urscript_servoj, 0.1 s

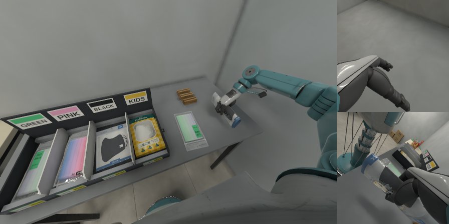R joints 67 71 -73 71 122 -82 -100, 420 -448 91, 0 0 -100, -3 100 0, 1, tips 15 35 124, 21 51 126, 5 51 125. L joints 140 62 -23 134 69 -115 136, 207 298 752, 83 -50 24, -45 -86 -24, 96, tips 15 12 123, 21 -106 124, 4 -106 125. Torso joints 340. Base. Head -20 48. Camera 131 -27 555, 63 -23 -74, -34 -94 0
servoj([1.1732, 1.2443, -1.2714, 1.2405, 2.1286, -1.4269, -1.7385]) # right
rq_move(254) # right
set_thumb([0.015, 0.035, 0.124]) # right
set_index([0.021, 0.051, 0.126]) # right
set_middle([0.005, 0.051, 0.125]) # right
servoj([2.4415, 1.0811, -0.4095, 2.3437, 1.2000, -2.0104, 2.3706]) # left
rq_move(0) # left
set_thumb([0.015, 0.012, 0.123]) # left
set_index([0.021, -0.106, 0.124]) # left
set_middle([0.004, -0.106, 0.125]) # left
set_torso([0.340])
set_base([0.000, 0.000, 0.0000])
set_head([-0.3488, 0.8375])

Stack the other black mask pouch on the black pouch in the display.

servoj([1.1848, 1.2520, -1.2609, 1.2458, 2.1309, -1.4493, -1.7257]) # right
rq_move(255) # right
set_thumb([0.015, 0.036, 0.124]) # right
set_index([0.021, 0.049, 0.125]) # right
set_middle([0.005, 0.050, 0.125]) # right
set_base([0.000, 0.000, -0.0001])
set_head([-0.3473, 0.8389])
